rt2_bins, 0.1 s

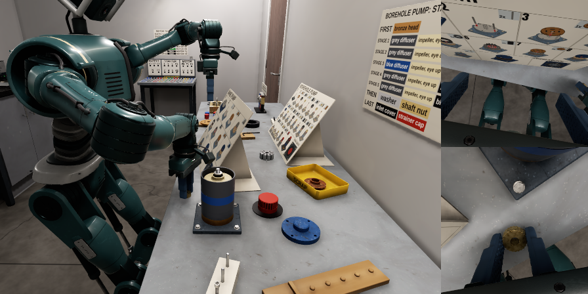R 337 -152 35, -1 0 -100, -38 -92 1, 28. L 404 101 280, 0 0 -100, 0 -100 0, 110. Base. Camera 425 -850 457, 2 93 -37, 100 -1 1

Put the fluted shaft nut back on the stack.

0 129 128 144 128 128 129 204 128 128 128 128 128 128 0 128 128 128
